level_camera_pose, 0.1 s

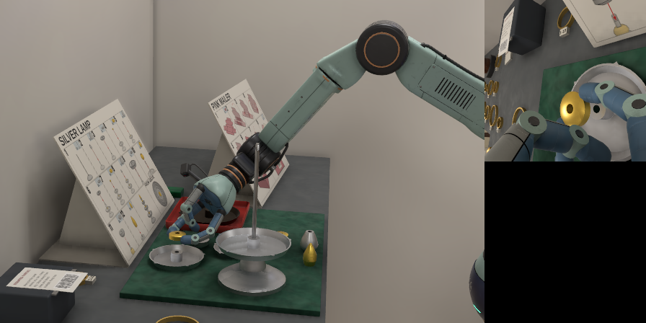R -113 521 1327, -65 50 -57, 38 86 34, 35, tips 0 28 102, 21 11 147, -22 12 147. Base. Camera 601, 1 27 96, 100 -4 0
R472630582435550443538586534035t500500500i500500500m500500500 B500500500

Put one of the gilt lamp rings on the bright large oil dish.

R472617581435550443537586534020t500500499i483499493m516498494
